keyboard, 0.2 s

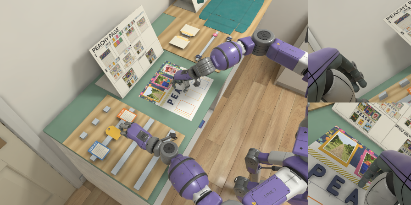R 134 918 727, 3 100 -2, -87 3 49, 26, tips 15 18 124, 15 76 126, 6 43 74, -10 40 66. L -116 843 438, -60 71 37, 60 71 -37, 20, tips 15 -30 125, 24 -65 125, 6 -65 125, -10 -40 66. Base. Camera 947, 0 82 57, 100 0 0

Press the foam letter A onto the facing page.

R> d12 f2 s7 k1 l3
